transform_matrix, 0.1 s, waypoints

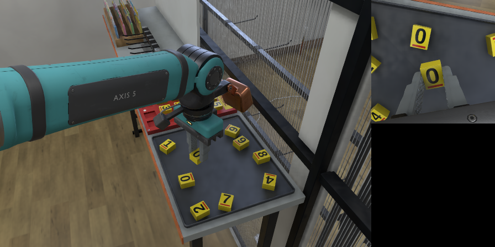R 452 416 69, 0 0 -100, -66 75 0, 27. Camera 449 -105 606, -3 76 -65, 100 1 -4
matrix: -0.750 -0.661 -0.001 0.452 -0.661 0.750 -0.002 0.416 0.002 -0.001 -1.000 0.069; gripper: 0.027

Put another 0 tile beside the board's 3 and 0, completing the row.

matrix: -0.386 -0.922 -0.007 0.440 -0.922 0.386 -0.001 0.449 0.003 0.006 -1.000 0.069; gripper: 0.000
